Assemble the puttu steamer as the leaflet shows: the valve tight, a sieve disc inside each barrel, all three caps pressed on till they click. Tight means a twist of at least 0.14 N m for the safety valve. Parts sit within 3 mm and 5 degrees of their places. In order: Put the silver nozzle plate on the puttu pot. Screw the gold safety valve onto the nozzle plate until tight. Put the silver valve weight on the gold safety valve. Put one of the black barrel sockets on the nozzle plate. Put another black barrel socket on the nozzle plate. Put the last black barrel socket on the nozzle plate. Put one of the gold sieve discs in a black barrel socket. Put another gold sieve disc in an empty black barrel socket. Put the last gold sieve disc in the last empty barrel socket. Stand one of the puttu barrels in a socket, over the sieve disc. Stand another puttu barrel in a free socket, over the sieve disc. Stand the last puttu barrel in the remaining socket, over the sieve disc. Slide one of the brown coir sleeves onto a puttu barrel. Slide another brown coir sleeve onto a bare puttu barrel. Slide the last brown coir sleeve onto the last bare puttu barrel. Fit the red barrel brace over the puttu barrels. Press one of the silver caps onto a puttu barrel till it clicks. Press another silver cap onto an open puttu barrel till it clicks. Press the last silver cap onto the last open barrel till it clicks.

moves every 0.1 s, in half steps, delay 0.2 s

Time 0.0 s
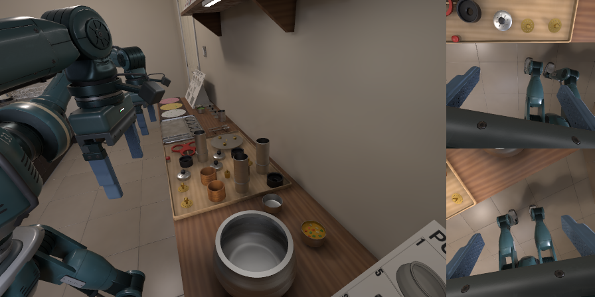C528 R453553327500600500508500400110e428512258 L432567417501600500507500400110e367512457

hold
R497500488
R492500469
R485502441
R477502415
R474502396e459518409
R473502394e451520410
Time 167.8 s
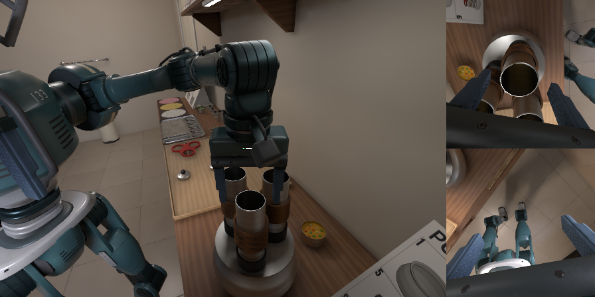C528 R444535278500600500469500405110e391499229 L506565324500600500400500508085e476520391

L461498608501492502500
L461502608501492502500
L460508606501492502500
L459512609501494502500e466512610
L460514606501494502500e458510605
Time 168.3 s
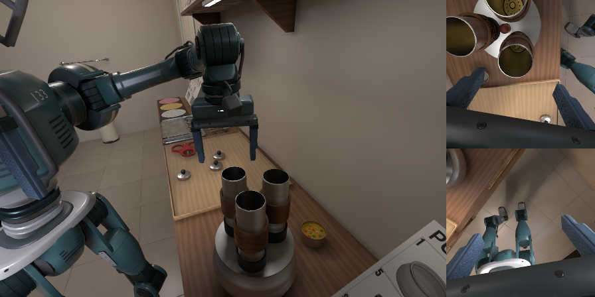C528 R444535278500600500469500405110e391499229 L497561350500600500400500502098e474519419

L460516606501492502500
L462522605501492502500
L462526605500492500500
L462528605502494499500
L462530604503494501500
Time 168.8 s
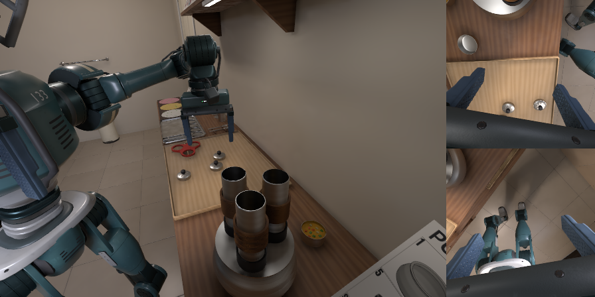C528 R444535278500600500469500405110e391499229 L486565378500600500400500495098e462523448

L461534602501492502500
L463536601501492502500
L463538601501494502500
L464542598501494502500
L464546598500492500500
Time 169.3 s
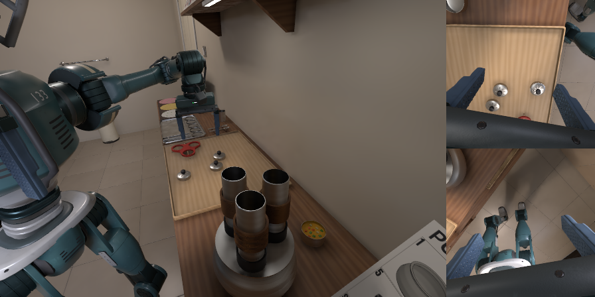C528 R444535278500600500469500405110e391499229 L475573406500600500401500488098e439531469

L465546596500494500500
Re499500498 L464548594500494500500e390518520
L466550593502494499500e396516509
L466554593502494499500e402508502
L466556593501494502500e414502495
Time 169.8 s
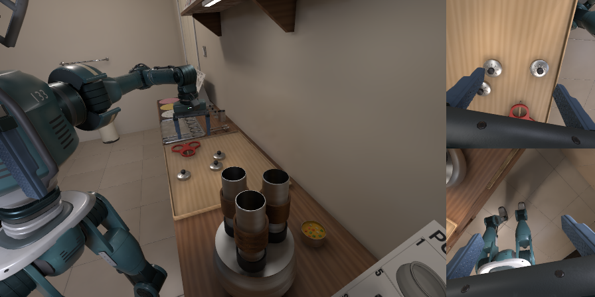C528 R444534278500600500469500405110e391499229 L465586432500600499402500482098e408536479

L467556591500492500500e419504491
L468558588500492500500e434500490
L466564589500494500500e442502489
L468564588500494500500e457504489
L470564587502494499500e464504491
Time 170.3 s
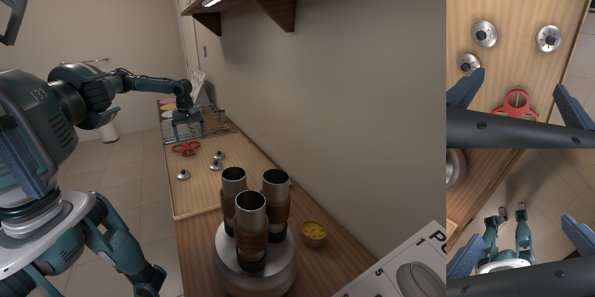C528 R444535278500600500469500405110e391498229 L456601456500600499403500476098e385538478

L469564585502494499500e476506493
L472562580502494499500e485506495
L473560573500494500500e492510497
L481548559e495512498
L484538545502498499500
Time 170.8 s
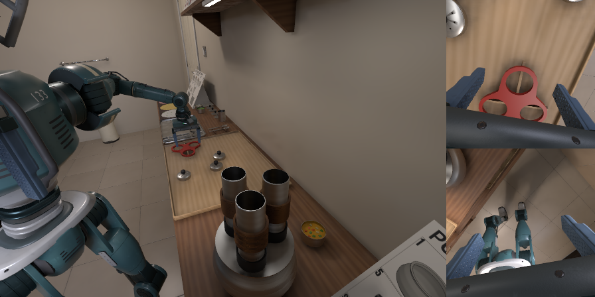C528 R444535278500600500469500405110e391499229 L447618479500600500404500471098e376539476

L492520523502498499500
hold
hold
L500500500
L500502500
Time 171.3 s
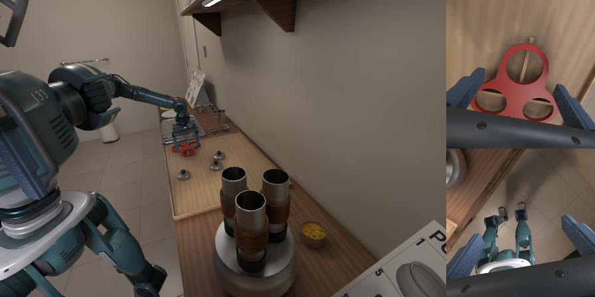C528 R444535278500600500469500405110e391499229 L443627489500600500405500469098e376541475

L497514499
L497528497500498500500
L497532499
L500528500
L500516500
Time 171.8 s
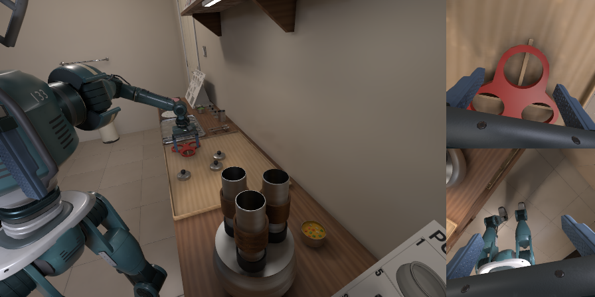C528 R444535278500600500469500405110e391499229 L442631489500600500405500468098e377542476

L500506500
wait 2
L499500498
L497502499500500500460
L498502501500500500460
L498500501500500500460
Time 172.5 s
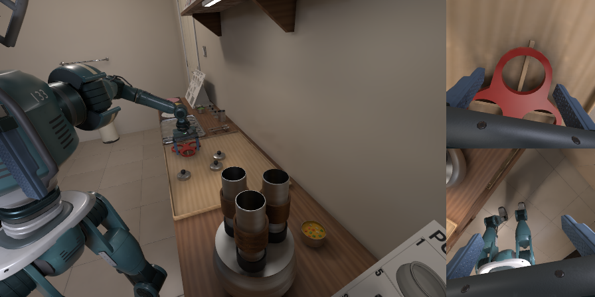C528 R444535278500600500469500405110e391499229 L442634489500600500405500468098e378543476

L500500500500500500460
L500500500500500500460
L500500500500500500490
L502496499500500500490
L501480497500500500490e495502498
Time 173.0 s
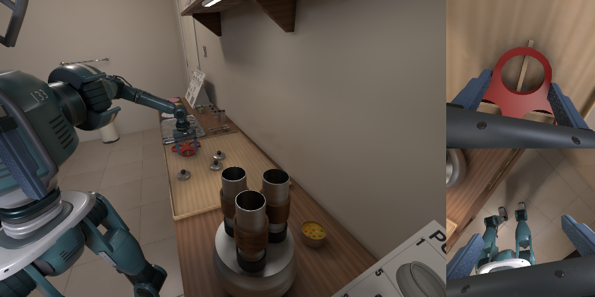C528 R444535278500600500469500405110e391499229 L442634489500600500405500468079e378543476

L504460490
L512444465500504500500
L523434439500506500500
L530430424501506502500e503488503
L530430419501508502500
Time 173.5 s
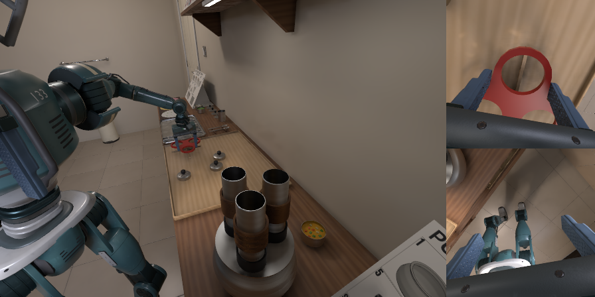C528 R444535278500600500469500405110e391499229 L444625484500600500405500470079e376541475

L530432419500508500500
L531434417498508501500
L531438417498508501500
L533438416500508500500e549504511
L533440416500508500500
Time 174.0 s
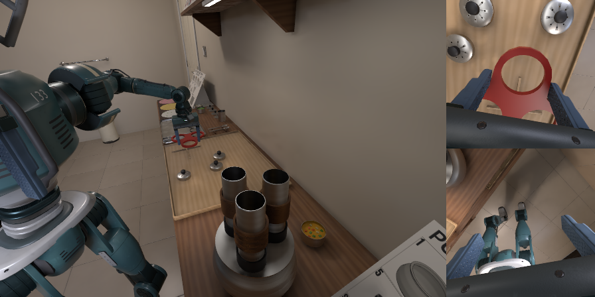C528 R444534278500600500469500405110e391499229 L453606462500600500403500476079e380538477

L534440413500508500500
L534444411500508500500
L534446411500508500500
L534448411498508501500
L535450409498508501500
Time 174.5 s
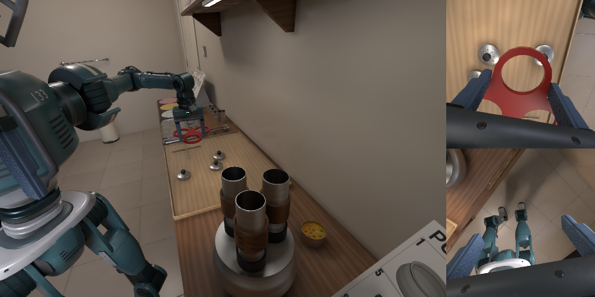C528 R444535278500600500469500405110e391499229 L462590439500600501401500483079e398537479

L537452408500510500500
L537454408499510498500
L538456405499508498500
L536460406500508500500
L537462404500510500500e602470438
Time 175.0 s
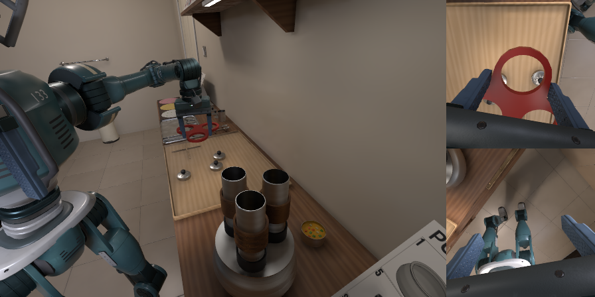C528 R444535278500600500469500405110e391499229 L472577414500600500400500492079e426534475

L537466404500510500500e592466433
L537468404500508500500
L537472404499508498500
L538474401497510499500
L538478401498510501500
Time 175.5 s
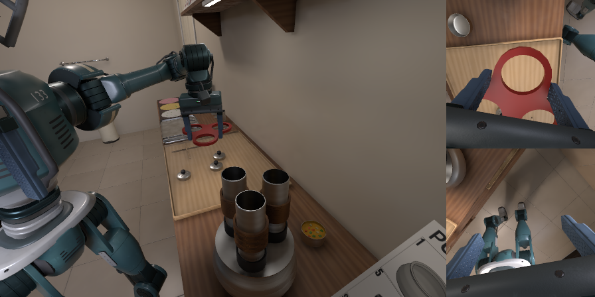C528 R444535278500600500469500405110e391499229 L483567388499600501400499500079e453526458

L538480401500510500500
L539482398499510498500e546476404
L540486396499510498500
L541490398499508498500
L541494398499508498500
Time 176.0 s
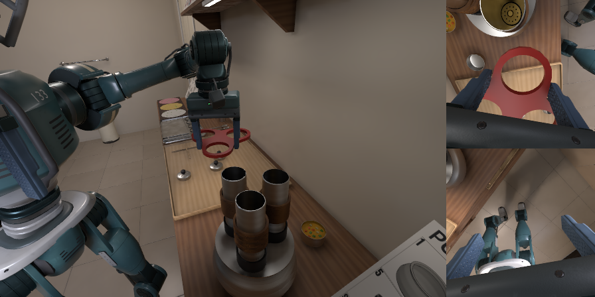C528 R444534278500600500469500405110e391499229 L493562361499600500400499509079e470521433

L539498398499510498500
L538502401499510498500
L538504405499510498500
L531504425e495494416
L522504448499504498500
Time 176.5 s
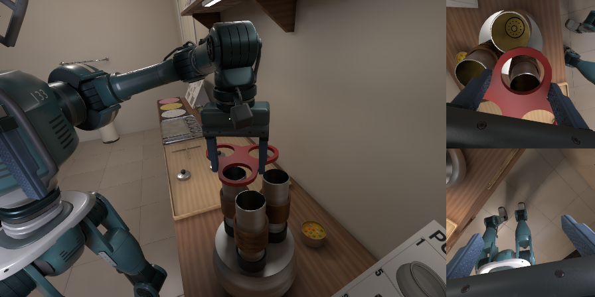C528 R444535278500600500469500405110e391499229 L504561334499600500402499517079e476519404

L513502473
L506500493
hold
hold
hold
